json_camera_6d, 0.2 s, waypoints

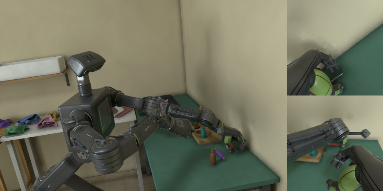R 181 173 1141, 12 55 83, 99 -10 -8, 35, tips 15 22 124, 24 72 126, 6 71 125, -10 40 66, -22 39 60. L 453 265 1186, 26 92 30, -96 27 -1, 30, tips 16 -25 123, 24 -69 125, 6 -70 125, -10 -41 62, -22 -40 55. Base. Camera 663, -12 -95 -29
{"right": {"position": [0.181, 0.173, 1.141], "rotation": [-0.043, -0.830, 0.556, 0.991, -0.104, -0.080], "gripper": 0.035, "thumb": [0.015, 0.022, 0.124], "index": [0.024, 0.072, 0.126], "middle": [0.006, 0.071, 0.125], "ring": [-0.010, 0.040, 0.066], "little": [-0.022, 0.039, 0.060]}, "left": {"position": [0.453, 0.265, 1.186], "rotation": [0.092, 0.281, -0.955, -0.962, 0.274, -0.012], "gripper": 0.030, "thumb": [0.016, -0.025, 0.123], "index": [0.024, -0.069, 0.125], "middle": [0.006, -0.070, 0.125], "ring": [-0.010, -0.041, 0.062], "little": [-0.022, -0.040, 0.055]}, "base": [0.000, 0.000, 0.000]}

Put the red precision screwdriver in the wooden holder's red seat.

{"right": {"position": [0.181, 0.173, 1.141], "rotation": [-0.042, -0.829, 0.557, 0.991, -0.104, -0.080], "gripper": 0.035, "thumb": [0.015, 0.022, 0.124], "index": [0.024, 0.072, 0.126], "middle": [0.006, 0.072, 0.125], "ring": [-0.010, 0.040, 0.066], "little": [-0.021, 0.039, 0.059]}, "left": {"position": [0.452, 0.267, 1.187], "rotation": [0.091, 0.281, -0.955, -0.962, 0.272, -0.012], "gripper": 0.043, "thumb": [0.014, -0.013, 0.124], "index": [0.024, -0.070, 0.125], "middle": [0.006, -0.070, 0.126], "ring": [-0.010, -0.041, 0.063], "little": [-0.021, -0.039, 0.057]}, "base": [0.000, 0.000, 0.000]}
